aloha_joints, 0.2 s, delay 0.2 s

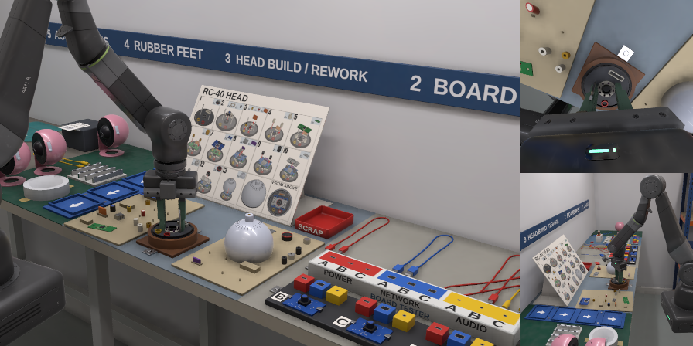R joints 24 35 105 0 40 -49, 399 -225 42, 0 0 -100, 42 -91 0, 31. Torso joints 435. Base. Camera -630 -959 596, 84 43 -33, 45 -89 1
[0.425, 0.619, 1.827, -0.001, 0.695, -0.862, 0.28, 0.435, 0.000, 0.000, 0.000]

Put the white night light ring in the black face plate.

[0.424, 0.615, 1.827, 0.000, 0.700, -0.860, 0.42, 0.435, 0.000, 0.000, 0.000]
